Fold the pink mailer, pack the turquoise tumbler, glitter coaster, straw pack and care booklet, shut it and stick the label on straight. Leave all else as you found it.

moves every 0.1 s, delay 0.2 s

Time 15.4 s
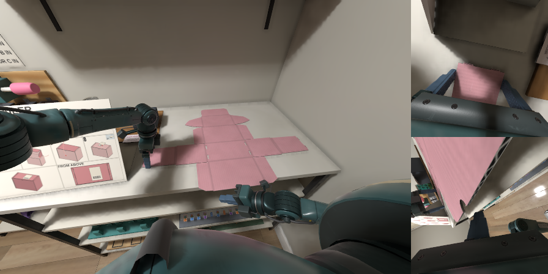C541 R517631307425557534552582476000e625579259 L442618347483598498486500599102e415539288 E485541

R499501504 L501500500499502500500
L500500500
hold
R500499500
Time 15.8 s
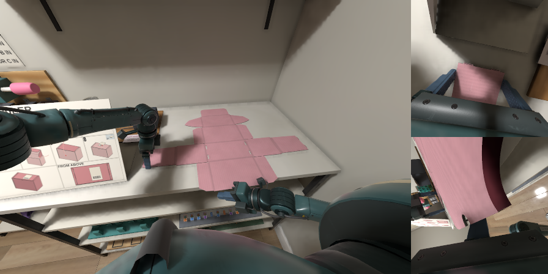C541 R516632310425557534552582477000e623582261 L442618347483598497485500599102e415539288 E485541

R500493502500499500500
R500485504
R500477504500499500500
R499472504
R499468507
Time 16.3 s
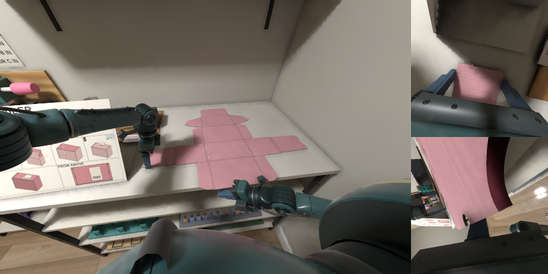C541 R516630311425557534552582477000e623580262 L442618347483598497484501599102e415539288 E485541

R498465511 L500501500501503500500
R497464516500499500500 L500501500
R497464521
R496466526
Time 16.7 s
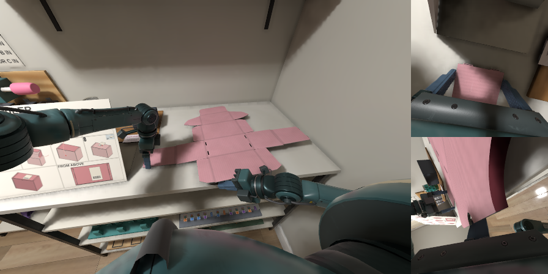C541 R516617314425557534552582477000e625574266 L442618347483598496484501599102e416540288 E485541

R495469531
R494472535
R494476537
R494482540
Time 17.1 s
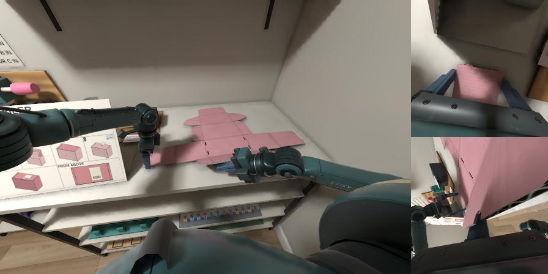C541 R514603324425557533553582477000e624571275 L441618347482598496484501599102e415539288 E485541

R494488542
R495496542
R495502538
R496506532
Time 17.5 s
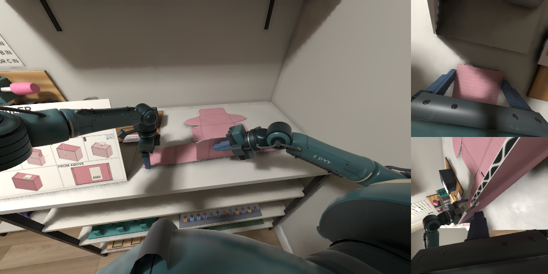C541 R512596341425557533553582477000e617576285 L442618347483598497485501599102e415539288 E485541

R497508524
R498506514
R500502503
R503496484
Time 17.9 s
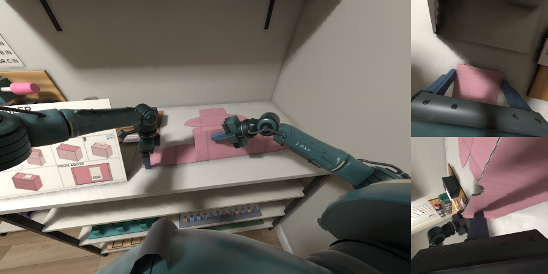C541 R510598354425557533553582477000e609580291 L442618347482598497485500599102e415539288 E485541

R505492468
R506494457
R506500454
R506510454
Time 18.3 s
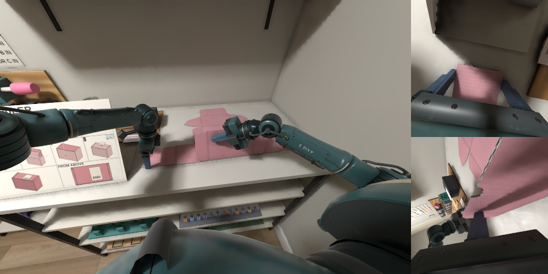C541 R511596349425557533553582477000e613578288 L442618347482598498486500599102e415539288 E485541

R505516458
R503511473
hold
hold
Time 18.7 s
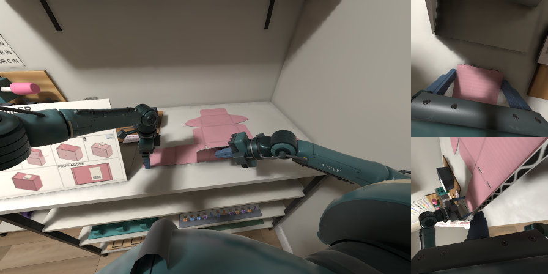C541 R513599330425557533552582477000e622572279 L442618347482598498486500599102e415539288 E485541

hold
hold
hold
R500501501
hold
